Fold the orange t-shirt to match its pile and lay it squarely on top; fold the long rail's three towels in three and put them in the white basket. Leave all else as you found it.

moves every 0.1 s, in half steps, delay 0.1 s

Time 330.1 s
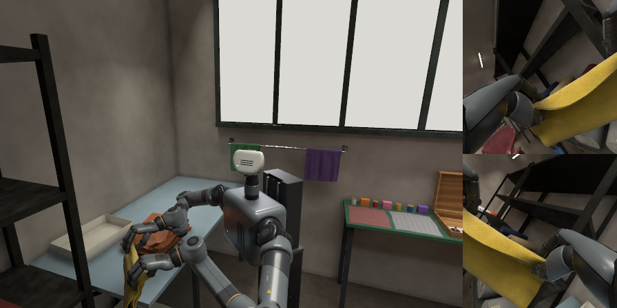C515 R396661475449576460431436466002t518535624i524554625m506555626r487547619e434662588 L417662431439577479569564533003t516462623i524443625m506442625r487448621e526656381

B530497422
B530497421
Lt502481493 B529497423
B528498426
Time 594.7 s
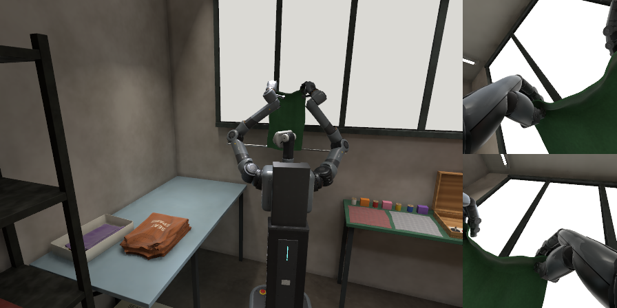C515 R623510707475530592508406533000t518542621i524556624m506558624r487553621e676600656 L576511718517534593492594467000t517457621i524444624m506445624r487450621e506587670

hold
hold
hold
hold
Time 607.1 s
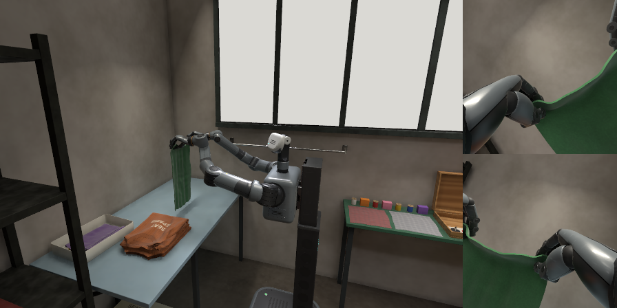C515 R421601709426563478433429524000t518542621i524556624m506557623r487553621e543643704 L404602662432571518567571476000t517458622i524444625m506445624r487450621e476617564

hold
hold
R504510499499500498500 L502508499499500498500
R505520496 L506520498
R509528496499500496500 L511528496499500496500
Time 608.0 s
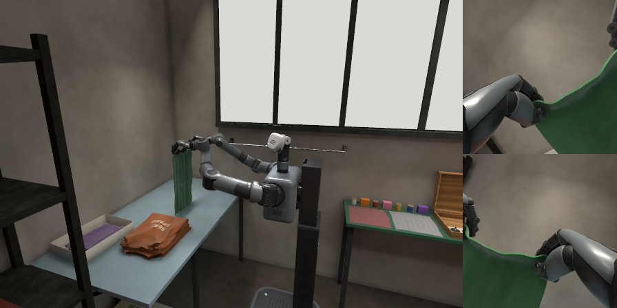C515 R425611707428566477430433525000t518542621i524556624m506557623r487553621e548649706 L408612660435574518570567476000t517458622i524444625m506445624r487450621e475621561

R529540491497498493500 L528540489496500491500e494510483
R531538490497500493500 L528538489497500493500e494508485
R534538487497500493500 L532538490497500493500e495512487
R534536487497500493500 L532538488497500493500e495514487
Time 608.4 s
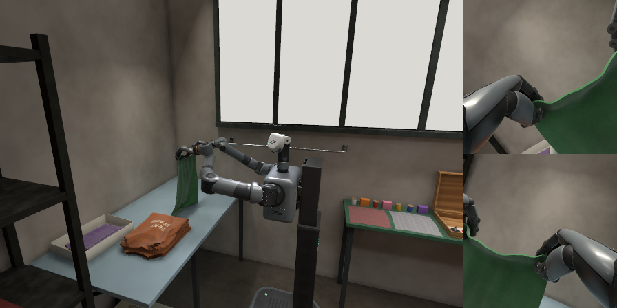C515 R431620705432569476427437526000t518542621i524556624m506557623r487553621e555654708 L415621658439578516573563474000t517458622i524444625m506445624r487450621e473624557

R532536490497500493500 L532538488497500493500e495512482
R532538488498498490500 L534538489497500493500e496512484
R534538487498498490500 L532538488496500491500e497518493
R534536489496500489500 L532536488496500489500e498514490
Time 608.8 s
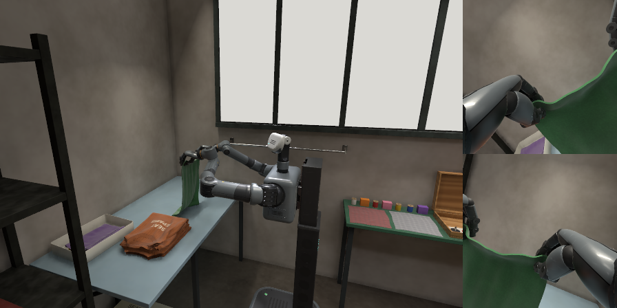C515 R439629702436573474423442527000t518542621i524556624m506557623r487553621e563658710 L422630655444581515577558473000t517458622i524444625m506445624r487450621e472628553

R534536489495500487500e533506507 L534536489495500487500
R534534489495500487500e534500506 L534536489495498487500e498512494
R534532487496500489500e536502503 L534534487495498487500m500505498
R534538487496500489500e534504504 L534538489496500489500
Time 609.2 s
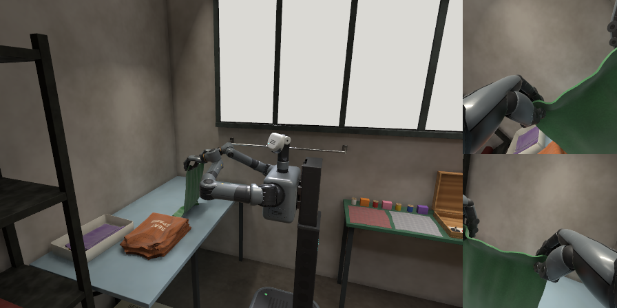C515 R447638699444578472418451529000t518542621i524556624m506557623r487553621e572660711 L431639652452587511582549471000t517458622i524444625m506445624r487450621e471631551

R534534489496498489500e536504503 L534534489496500491500
R536536488498498490500 L534534487496500489500i499511496
R535534486498500490500 L534534487496500489500
R534534487496500491500 L534534489496500491500
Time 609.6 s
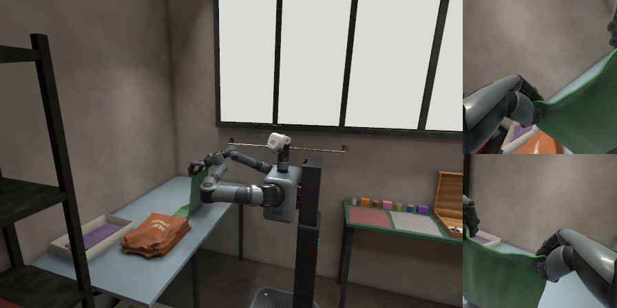C515 R454645697449581470415457530000t518542621i524556624m506557623r487553621e578661711 L438646650458590510585543470000t517458622i524445625m506445624r487450621e471634549

R534534489496500491500 L534536487496500491500m500505498
R536534488496500491500 L536536488496500491500
R535532486496500491500 L534534489497500493500
R532532488497500493500 L532530490497500493500r500501500
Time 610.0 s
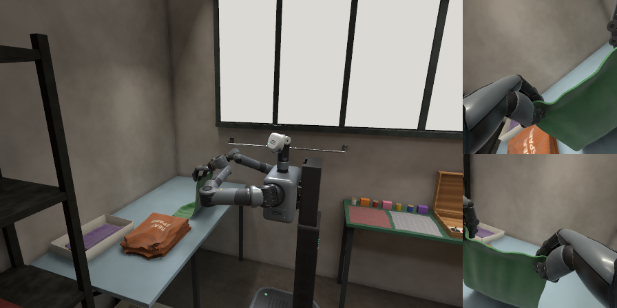C515 R462653694454583468412464531000t518542621i524556624m506557623r487553621e586663711 L446654647464593508588536469000t517458622i524445625m506445624r487450621e471638548

R529528491497498493500 L528528489497500493500
R523522493 L522522491498500494500
R517516494500500496500 L517516494499500496500
R509510495 L509510496
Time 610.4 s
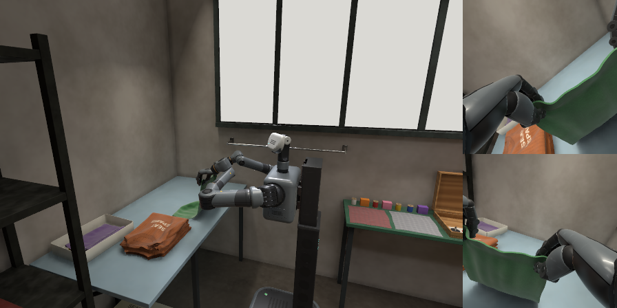C515 R468659692458584466411468531000t518542621i524556624m506557623r487553621e592664710 L451659645468595506589532469000t517458622i524445625m506445624r487451621e471642547

R502502499499500498500 L504504499499500498500
R500500500 L500500500t502485494
hold
hold
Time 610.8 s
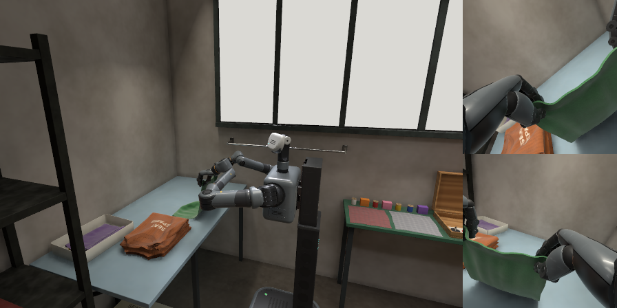C515 R469660692459585466410469532000t518542621i524556624m506557623r487553621e593664710 L452660645469595506590531468000t517458622i524445625m506445624r487451621e471642547

hold
hold
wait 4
R494488502501500502500 L494488502501500502500e499486503
R487474505502500506500 L487474505502500506500
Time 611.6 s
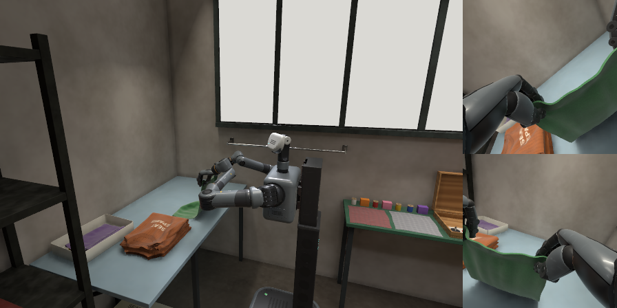C515 R469659692459585466410469532000t518542621i524556624m506557623r487553621e593664710 L452660645469595506590531468000t517458622i524445625m506445624r487451621e471642547

R481464507503500507500 L481464505503500507500
R475454507504500509500 L477454507501500508500
R471446509504500509500 L471446509502500510500
R468442510504500511500 L468442512505500513500
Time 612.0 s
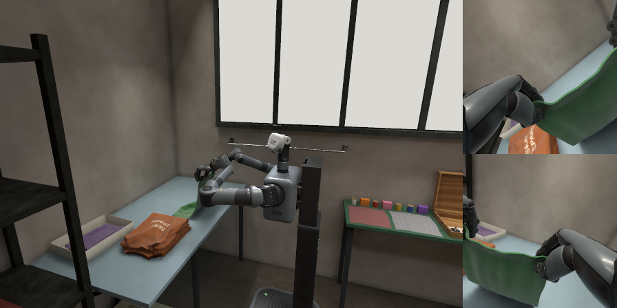C515 R464650693454583468412463531000t518542621i524556624m506557623r487553621e589662711 L447651646464593507588537469000t517458622i524445625m506445624r487451621e471638547

R466442511505500513500 L466440511505500513500
R464442512505500513500 L466440511505500513500i499511495e500470504
R465442514505500513500 L466442511505500513500e502466506
R462444512503500514500 L464442512505500513500
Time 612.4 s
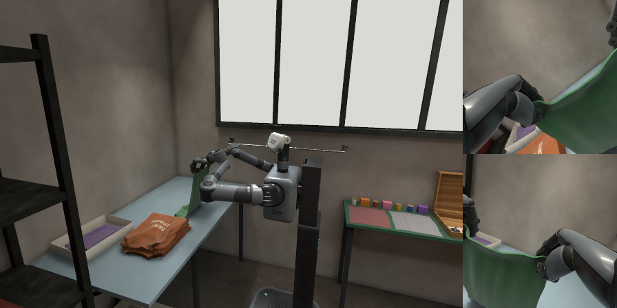C515 R456637696447580471416454529000t518542621i524556624m506557623r487553621e580659712 L439638649455589510584546470000t517458622i524445625m506445624r487451621e471632549

R460446513503502514500 L462444512505500513500
R460444513505502513500 L461444515505500513500
R460446513505500513500 L460446513505500513500
R460446513505500513500 L460446513505500513500
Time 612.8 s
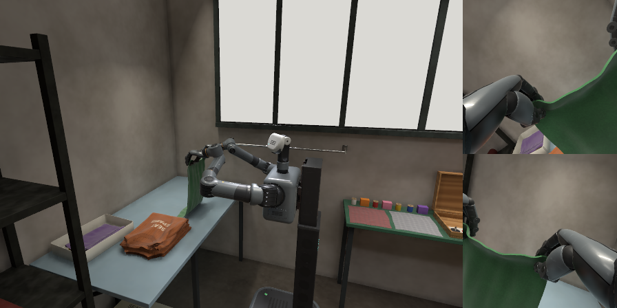C515 R447625699439575473421446528000t518542621i524556624m506557623r487553621e570656712 L430625653447584513579555472000t517458622i524444625m506445624r487451621e472627552

R462454512505500513500 L462454512505500513500
R464458512503500514500 L466458511504500511500
R469468510502502510500 L471468509504500509500
R479476506503502507500 L479476508503500507500e503486507
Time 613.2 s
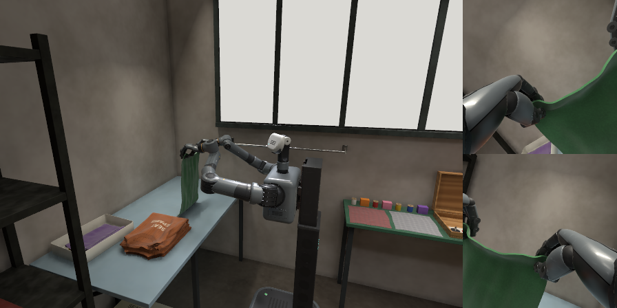C515 R438615702433570475426438526000t518542621i524556624m506557623r487553621e561653711 L422615656440579515574562474000t517458622i524444625m506445624r487451621e473623555

R491486504 L489488504502500506500
hold
hold
hold
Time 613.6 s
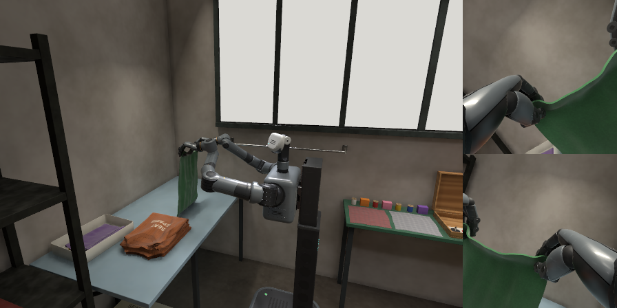C515 R436612703431568476428436526000t518542621i524556624m506557623r487553621e558651710 L419613656437576516572564475000t517458622i524444625m506445624r487451621e473621556

hold
hold
hold
hold
